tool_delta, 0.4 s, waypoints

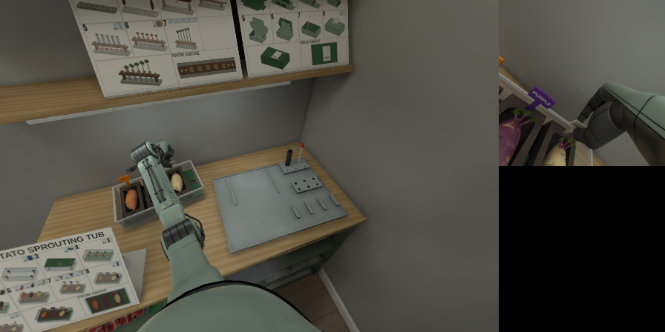R -393 655 668, 17 96 24, -36 -17 92, 3, tips 20 40 148, 21 72 150, 8 53 83, -14 50 73. Base. Camera 798, 0 71 70, 100 0 0

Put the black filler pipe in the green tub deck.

R472503466501500501517t500488500i499512500m500501505r501498505 B500500500
